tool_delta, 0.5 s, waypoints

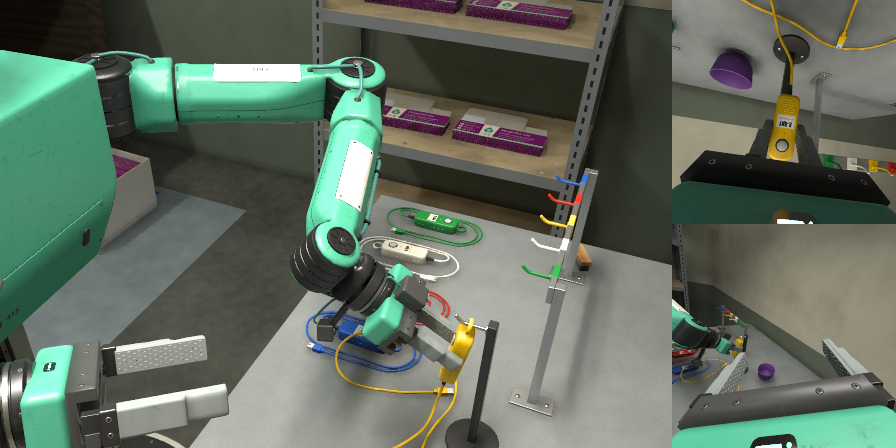R -103 396 368, 95 7 31, 31 -43 -85, 110. L 157 636 635, 80 56 -21, 26 -1 97, 34. Camera 805, 0 57 82, 100 -1 0

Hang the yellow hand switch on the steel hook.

R500500500500500500500 L501500504500497499532
